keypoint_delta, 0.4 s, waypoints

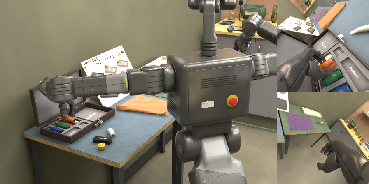R 503 580 1891, 0 100 1, -12 -1 99, 36, tips 15 21 125, 21 72 125, 4 73 125, -12 73 122, -27 75 109. L -362 801 1673, -5 100 3, -52 0 -85, 19, tips 15 -31 124, 24 -66 125, 6 -65 125, -10 -43 56, -22 -42 51. Base. Camera 862, -1 37 93, 100 2 0

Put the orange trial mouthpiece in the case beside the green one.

R500500500500500500500500500t500500500i500499500r500500500l500500500 L505514497499500517484500492t503470487i498516494m500517492r500501500l501501501 B500500500
